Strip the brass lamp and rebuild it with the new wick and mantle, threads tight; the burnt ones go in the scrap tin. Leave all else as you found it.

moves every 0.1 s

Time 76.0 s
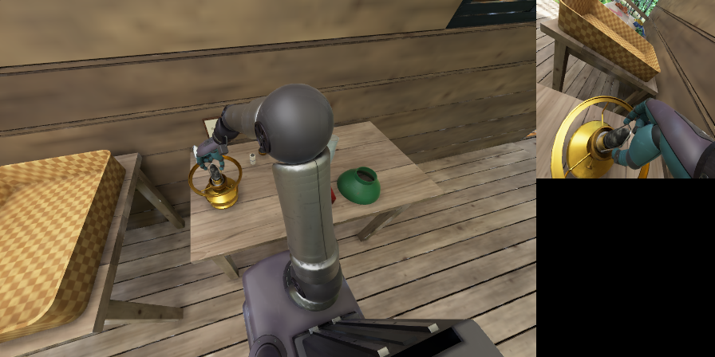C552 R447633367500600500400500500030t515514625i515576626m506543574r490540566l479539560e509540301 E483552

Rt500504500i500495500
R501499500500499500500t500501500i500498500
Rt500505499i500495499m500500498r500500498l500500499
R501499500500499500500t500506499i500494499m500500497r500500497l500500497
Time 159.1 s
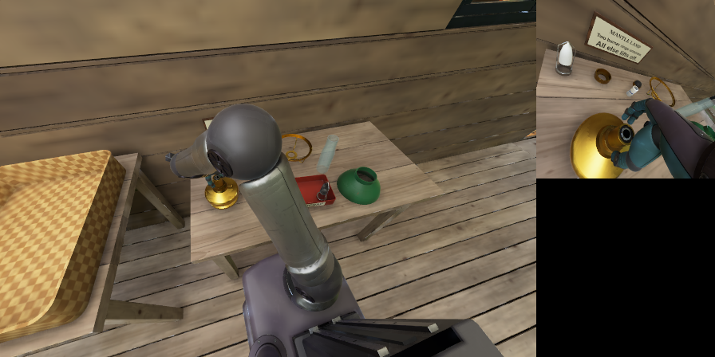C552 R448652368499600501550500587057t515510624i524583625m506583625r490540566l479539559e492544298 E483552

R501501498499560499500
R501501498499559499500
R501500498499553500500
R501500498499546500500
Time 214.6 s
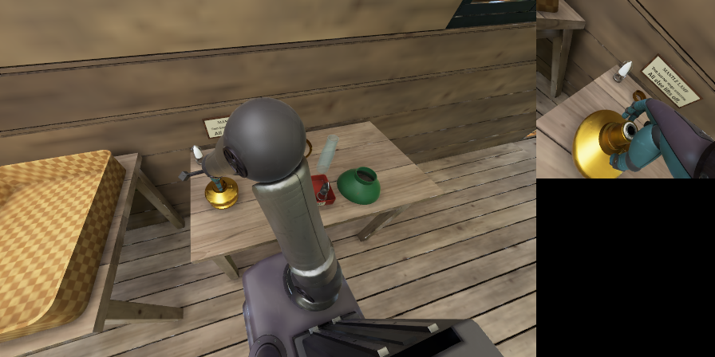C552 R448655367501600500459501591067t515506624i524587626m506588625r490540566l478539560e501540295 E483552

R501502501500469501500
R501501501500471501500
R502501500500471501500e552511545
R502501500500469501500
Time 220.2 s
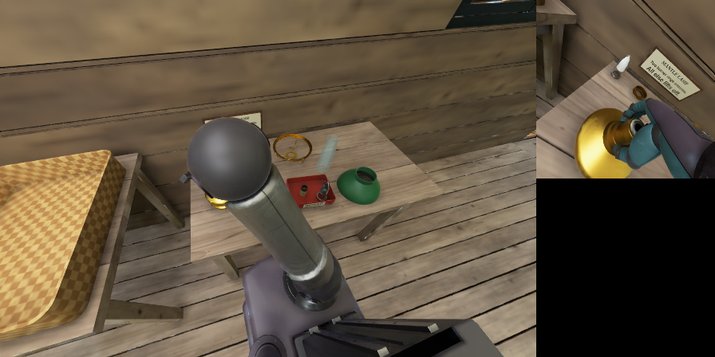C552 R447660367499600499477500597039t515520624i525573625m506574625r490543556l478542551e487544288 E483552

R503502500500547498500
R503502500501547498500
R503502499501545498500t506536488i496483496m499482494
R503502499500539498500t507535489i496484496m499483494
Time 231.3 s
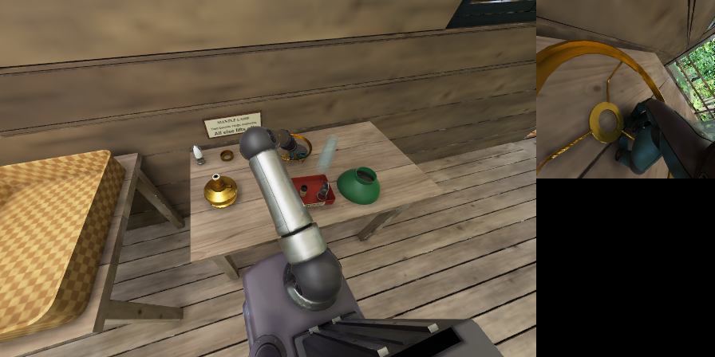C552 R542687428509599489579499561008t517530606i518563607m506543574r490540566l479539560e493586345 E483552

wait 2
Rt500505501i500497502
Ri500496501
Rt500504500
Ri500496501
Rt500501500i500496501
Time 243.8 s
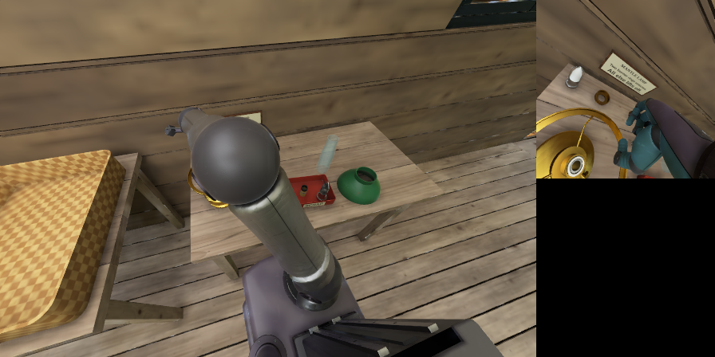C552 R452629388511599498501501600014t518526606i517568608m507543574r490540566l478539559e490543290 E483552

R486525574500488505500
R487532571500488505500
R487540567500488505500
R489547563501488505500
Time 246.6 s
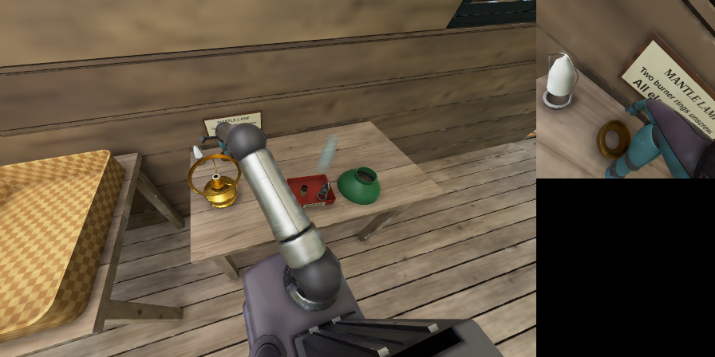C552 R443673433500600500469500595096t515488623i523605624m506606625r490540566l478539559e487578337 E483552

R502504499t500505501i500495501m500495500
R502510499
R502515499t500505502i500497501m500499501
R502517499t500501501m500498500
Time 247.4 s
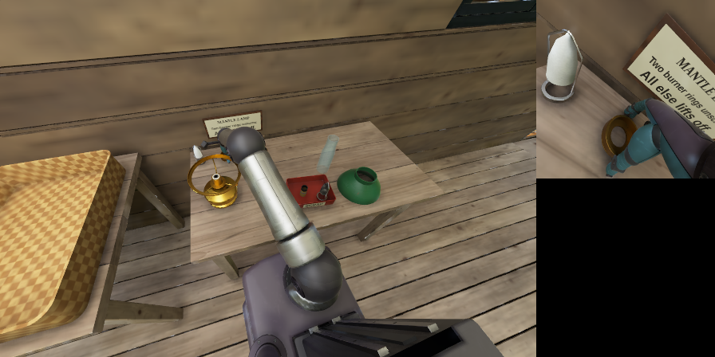C552 R443681433500600500469500595093t515493625i523601626m506600625r490540566l478539559e486582339 E483552

hold
hold
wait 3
Rt500510500i501489500m500488500
R501499499500499500500
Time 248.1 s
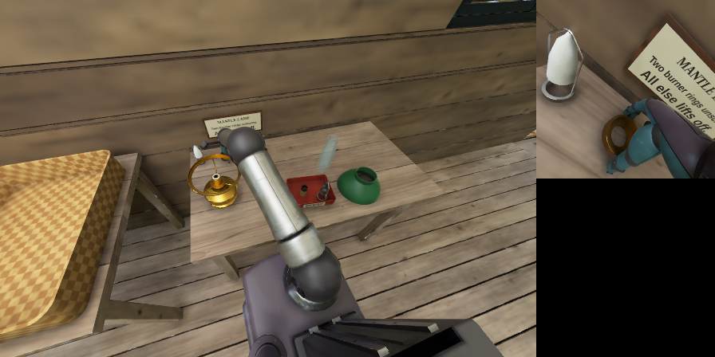C552 R443681433500600500469500595079t515499625i524593626m506593625r490540566l478539559e486582339 E483552

Rt500508499i500492499m500488500
Rt500508499i500492499m500489500
Rt500499500i500501500m500499500
Rt500517500i499495500m500494499r500500498l501500499
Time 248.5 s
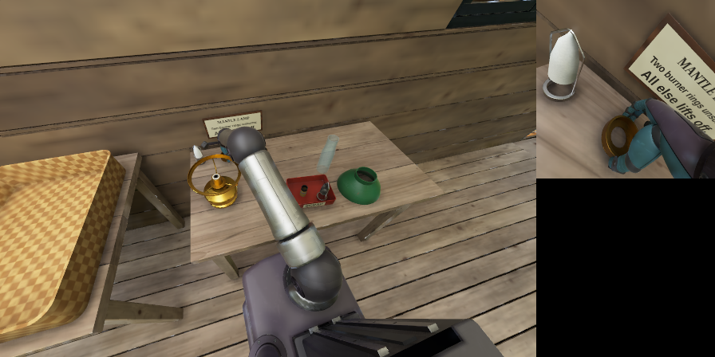C552 R443681433500600500468500595071t515502624i524589626m506587625r490540566l478539559e486582339 E483552

Rt502537497i499486500m500486498r500500497l501501497
R501497500t503547491i498478498m500478495r500500497
R501492500500499500500r500500497l501500497
R501485500t503546489i498476497m500475494r500500497l500500498
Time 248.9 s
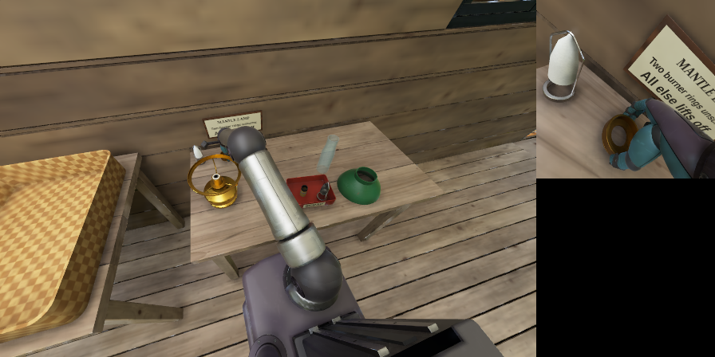C552 R443680433500600500468500595067t515506625i524588626m506587625r490540562l479540555e486582339 E483552

R501474499500495500500r500500497l500500498
R501465497500491500500r500500497l500501498
R501457496500482501500
R501454494499474501500r500501497l500501498
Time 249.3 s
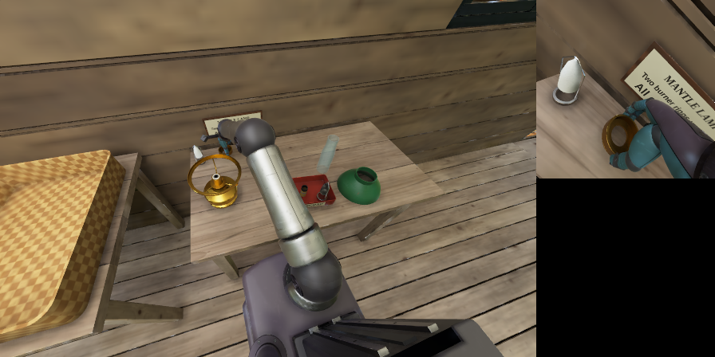C552 R443669432500600500456500590066t515506625i524588625m506587625r490540559l479541553e492576339 E483552

R502453493500467501500
R502452491500464500500
R502453489500463501500r499501499l500501499
R502455486500463501500
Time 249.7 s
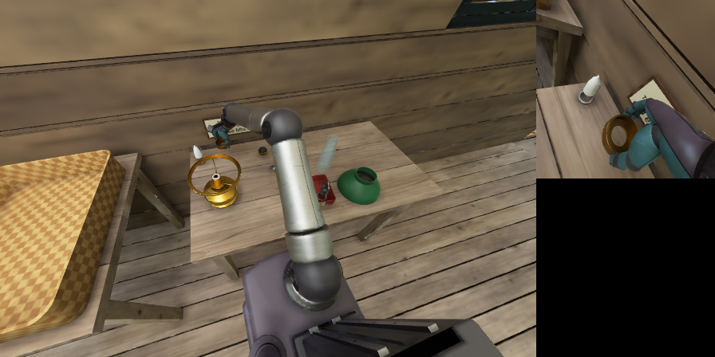C552 R443654429501600500424501565066t515506625i524588625m506587625r490541557l478542551e509572343 E483552

R502457483500463501500
R502459480500462501500r500502499
R502461477500462501500
R503463475499463501500
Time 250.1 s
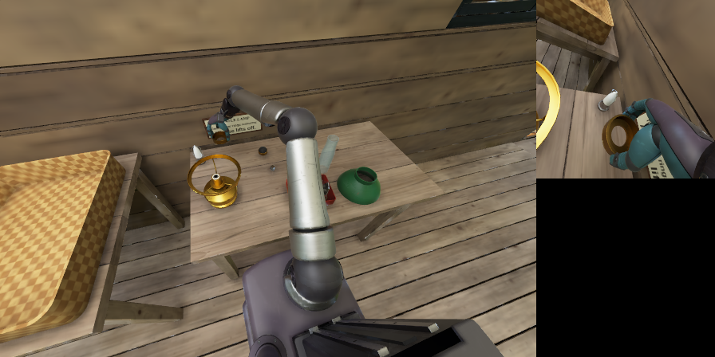C552 R443640422500600501404500527066t515506625i524588625m506587625r490543556l478542551e518573345 E483552

R503465472499463500500
R503468469499463500500
R503471466499463500500
R502474463499463500500
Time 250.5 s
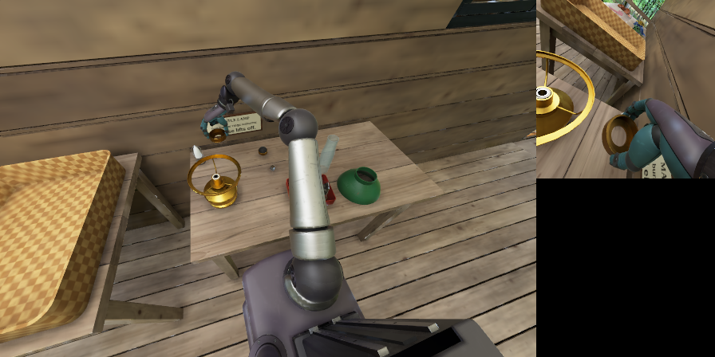C552 R444630412500600501401500485066t515506625i524588625m506587625r490543556l478542551e519575346 E483552

R503477461499463500500
R503481459499463500500
R503485457499463500500
R503489456500463500500
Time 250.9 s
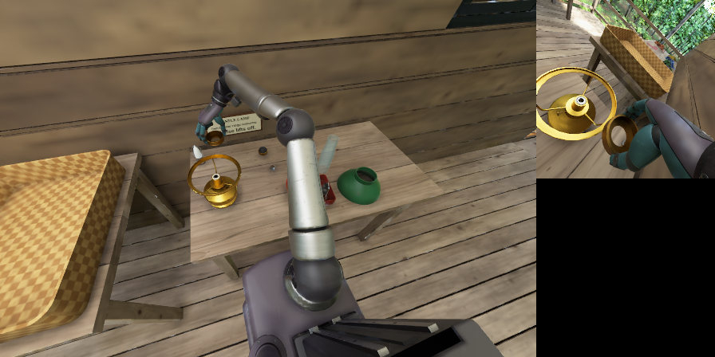C552 R445623399500600501417500445066t515506625i524588625m506587625r490543556l478542551e517574346 E483552

R503493455500463500500
R503497455499463500500
R503502455499463499500
R503506456499463499500
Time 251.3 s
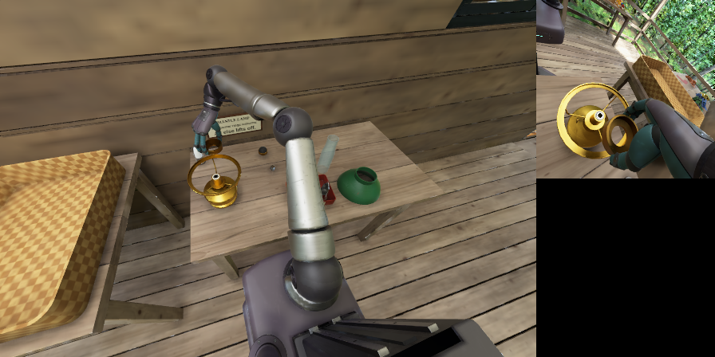C552 R445623384500600501447500415066t515506625i524588625m506587625r490543556l478542551e516572344 E483552

R503512457499463500500
R503519459499464500500
R503529465500469500500
R502536471500476500500
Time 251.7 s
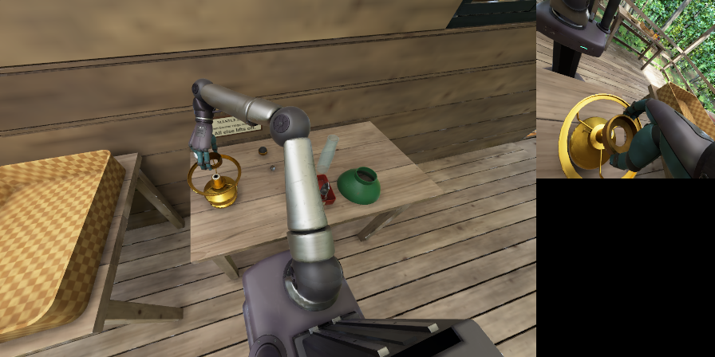C552 R446630372500600500485500401066t515506625i524588625m506587625r490543556l478542551e514571343 E483552

R502535481500485500500
R502528490
R502517496
hold
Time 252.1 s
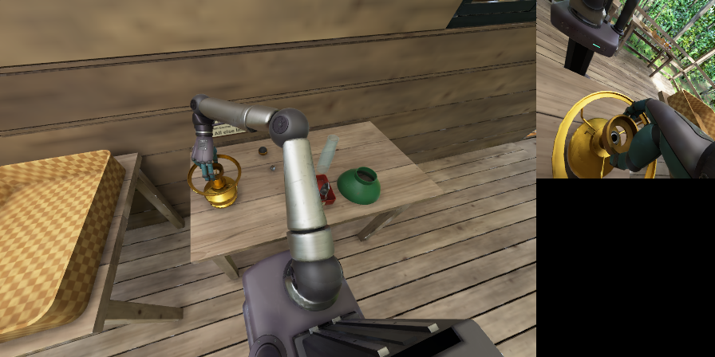C552 R446639368500600500494500400066t515506625i524588625m506587625r490543556l478542551e513573344 E483552

hold
Rt505546489m499475494
R501499500
hold
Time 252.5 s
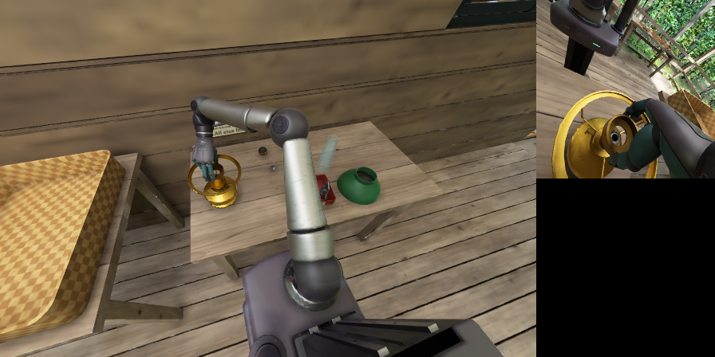C552 R446640368500600500494500400066t517506625i524588625m506587625r490543556l478542551e514573344 E483552

hold
hold
hold
R500504499t502546489m500476494
R500509499
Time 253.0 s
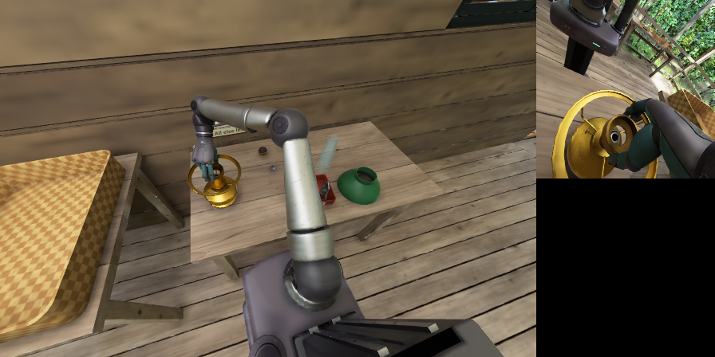C552 R446640368500600500494500400066t517506625i523588625m506587625r490543556l478542551e513573344 E483552

R500512499
R500512500
R501510500t501546489
R501508500
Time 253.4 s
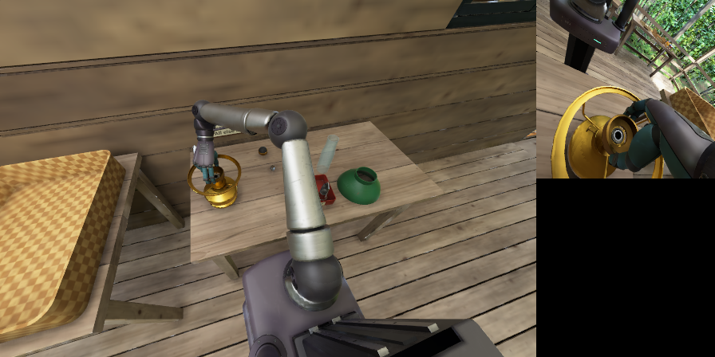C552 R446645368500600500494500400066t516506625i523588625m506587625r490543556l478542551e513575345 E483552

R501505499
hold
hold
hold
R502506500
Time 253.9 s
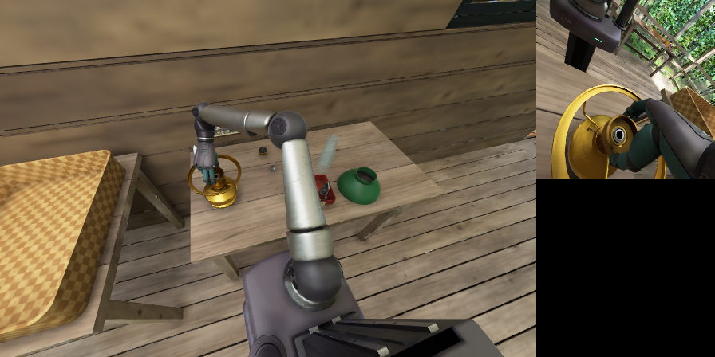C552 R445646368500600500494500400066t515506625i523587625m506587625r490543556l478542551e513575346 E483552

R502513500
R501517500
R501517499
R501514499
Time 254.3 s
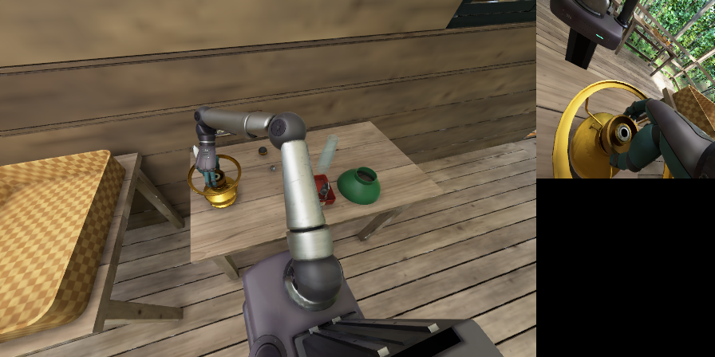C552 R446651368500600500494500400066t515506625i524587625m506587625r490543556l478542551e513577347 E483552

R501511499500501500500
R501506500500508500500
R501502500500516500500
R501500500500528500500
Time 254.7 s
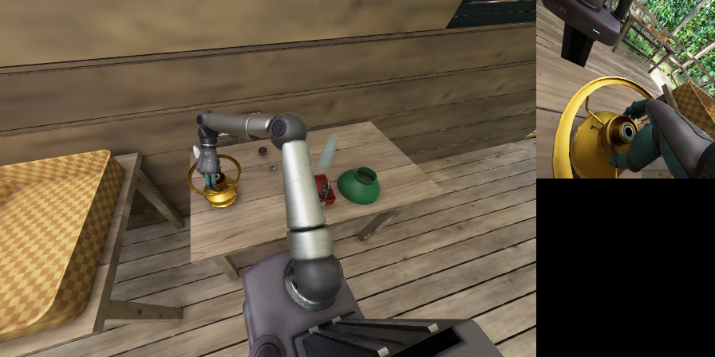C552 R446653368500600500487500401066t515506625i524588625m506587625r490543556l478542551e514578347 E483552

R501500500500538500500
R501500501500547500500e536479491
R501500501500551501500
R501500501500554501500
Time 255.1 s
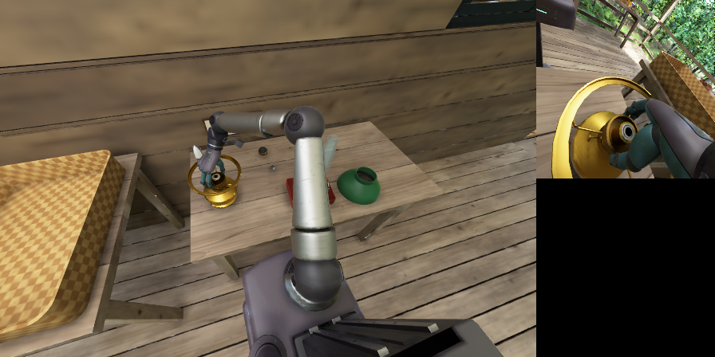C552 R445654368501600500442500418066t515506625i524588625m506587625r490543556l478542551e524571344 E483552

R502500501500555501500
R502500501500555500500
R502500501500554500500
R502501501500553500500
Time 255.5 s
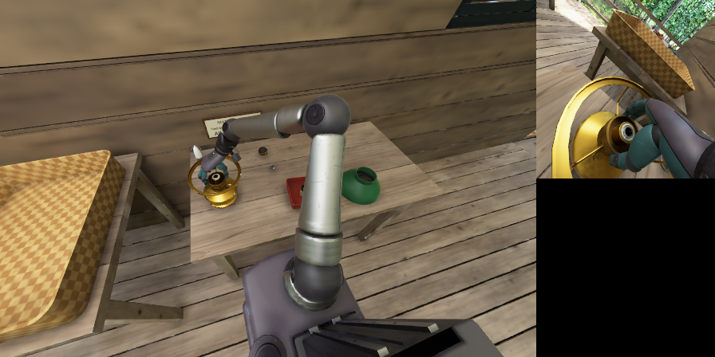C552 R446654369501600500405501469066t515506625i524587625m506587625r490543556l478542551e532559335 E483552

R502501500501552501500
R502501500501551500500
R503501500501550500500
R503501500501547500500
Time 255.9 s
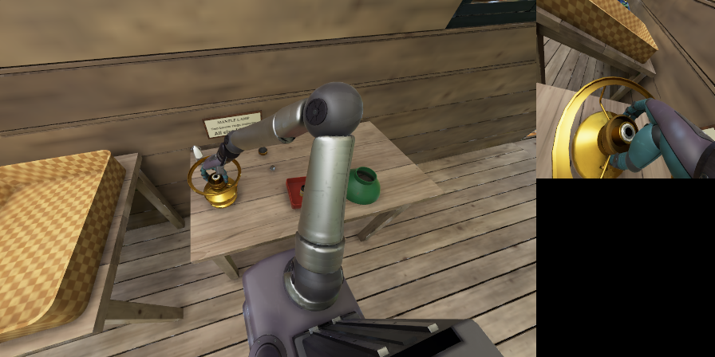C552 R446654369500600499404501528066t515506625i524587625m506587625r490543556l478542551e527547321 E483552

R503501500501544500500
R503501500501538500500
R502501500500533500500e453490457
R502501500500529500500
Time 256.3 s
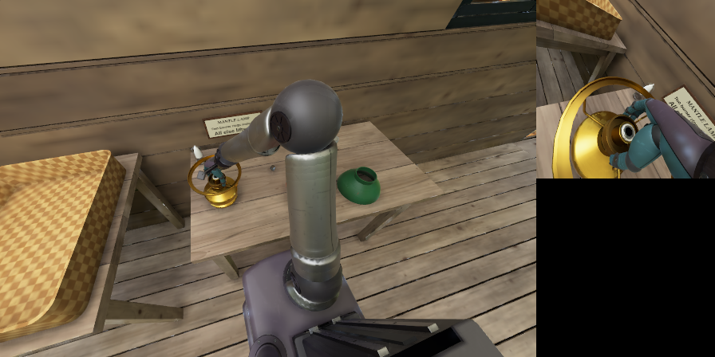C552 R446654369500600500427500569066t515506625i524587625m506587625r490543556l478542551e511541306 E483552

R502501499500528499500e454499460
R502501499501527499500
R502500499501527499500t501546490
R503501499500531499500e449511457
